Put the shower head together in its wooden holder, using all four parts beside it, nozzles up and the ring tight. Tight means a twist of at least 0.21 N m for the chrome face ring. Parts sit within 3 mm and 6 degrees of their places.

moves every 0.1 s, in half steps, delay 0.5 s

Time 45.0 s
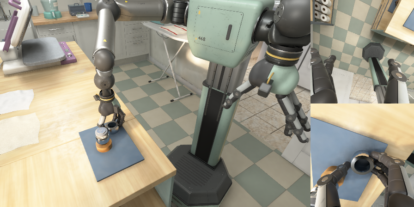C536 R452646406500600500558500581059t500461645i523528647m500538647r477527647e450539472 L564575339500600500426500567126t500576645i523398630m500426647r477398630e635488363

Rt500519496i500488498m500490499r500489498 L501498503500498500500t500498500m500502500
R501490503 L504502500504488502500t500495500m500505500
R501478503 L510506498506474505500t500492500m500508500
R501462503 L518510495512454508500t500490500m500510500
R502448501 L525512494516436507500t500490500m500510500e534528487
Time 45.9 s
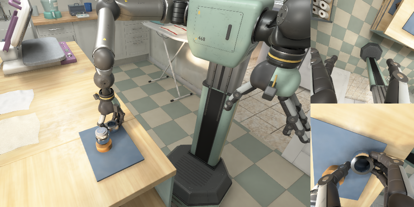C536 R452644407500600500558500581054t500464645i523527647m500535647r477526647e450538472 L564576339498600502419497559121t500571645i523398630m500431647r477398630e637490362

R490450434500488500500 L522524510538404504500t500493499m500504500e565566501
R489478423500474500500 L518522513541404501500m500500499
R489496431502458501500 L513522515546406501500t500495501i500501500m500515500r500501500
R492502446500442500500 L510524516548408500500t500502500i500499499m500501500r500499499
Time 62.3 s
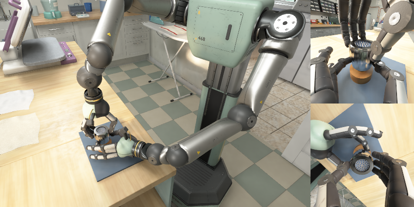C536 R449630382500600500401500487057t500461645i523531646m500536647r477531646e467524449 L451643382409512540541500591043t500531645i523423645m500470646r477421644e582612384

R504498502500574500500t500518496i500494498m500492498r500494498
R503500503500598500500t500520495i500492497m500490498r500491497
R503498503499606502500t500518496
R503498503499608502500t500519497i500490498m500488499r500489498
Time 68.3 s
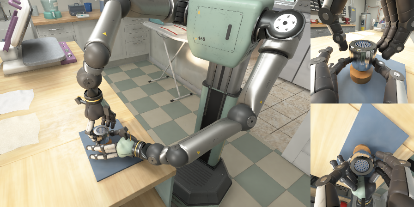C536 R449630382500600500530500595067t500457645i523541647m500541647r477541647e464530450 L451643382409512540541500591043t500531645i523423645m500470646r477421644e582612384

R501498503498392499500t500505500m500495500
R502498501499392497500t500505500i500495500m500495500r500495500
R504498502500406500500t500505500i500495500m500495500r500495500
R504498502500432500500t500501500i500495500m500495500r500495500
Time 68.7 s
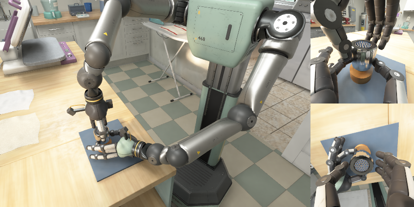C536 R449630382500600500451500587067t500457645i523541647m500541647r477541647e465530450 L451643382409512540541500591043t500531645i523423645m500470646r477421644e582612384

R501498503500458500500i500495500m500500499r500495500
R501498503t500499500i500495500m500501500r500494500
Ri500495500r500494500
R501498503500500500500i500495500r500494500
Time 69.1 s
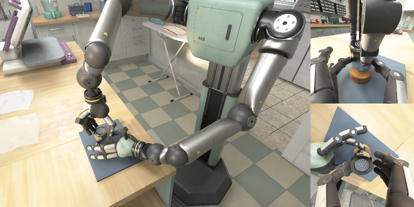C536 R448630382500600500402500522058t500461645i523536647m500537647r477536647e465528450 L451643382409512540541500591043t500531645i523423645m500470646r477421644e582612384

Ri500495500r500494500
Ri500498500r500499500
R504498502500508500500t500508499i500497499m500496499r500497499
R504498502500524500500t500516497i500494498m500493499r500494498
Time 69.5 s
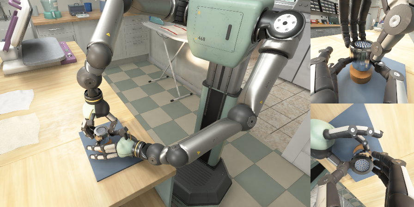C536 R449630382500600500401500487057t500461645i523531647m500536647r477530647e467525449 L451643382409512540541500591043t500531645i523423645m500470646r477421644e582612384

R503498503500550500500t500521496i500491498m500490499r500490497
R503498503499582502500t500519496i500491498m500491499
R503498503499600502500t500519496i500489497m500489498r500488497
R504498502500608500500
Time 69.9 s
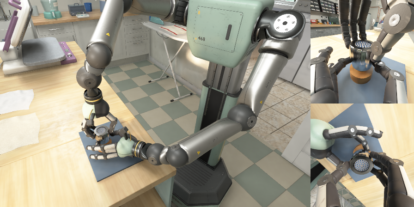C536 R448630382500600500401500489057t500461645i523527647m500536647r477526647e467525449 L451643382409512540541500591043t500531645i523423645m500470646r477421644e582612384

R502498501500608500500r500489497
R504498502500606500500
R504498502499608502500
R503498503501610503500
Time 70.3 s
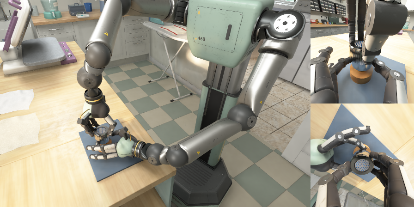C536 R449630382500600500406500534053t500464645i523527647m500535647r477526647e465528450 L451643382409512541541500591043t500531645i523423645m500470646r477421644e582612384

R503498503502608501500e507510490
R504498502500606500500e509496489
R504498502499608502500
R503498503499608502500e506508492
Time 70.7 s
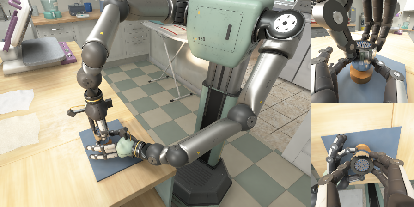C536 R449630382500600500461500592053t500464645i523526646m500534646r477525647e463534451 L451643382409512541541500591043t500531645i523423645m500470646r477421644e582612384

R501498503500610500500e505500494
R502498501500610500500e505500494
R504498502500610500500e505502494
R503498503501608503500e505502494
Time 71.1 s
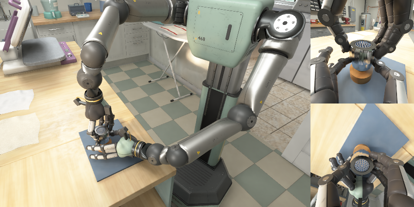C536 R449630382500600500540500591053t500464645i523526646m500534646r477525647e462536451 L451643382409512541541500591043t500531645i523423645m500470646r477421644e582612384

R501498503501608503500e506506492
R502498501500608500500e506506492
R503498503500610500500e505500494
R503498503500608500500
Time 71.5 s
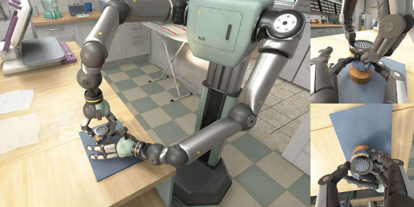C536 R449630382500600500595500532053t500464645i523526646m500534646r477525647e462536451 L451643382409512541541500591043t500531645i523423645m500470646r477421644e582612384

R503498503500610500500e506506492
R503498503500610500500e505500494
R504498502501608503500e506504492
R503498503501608503500e506506492
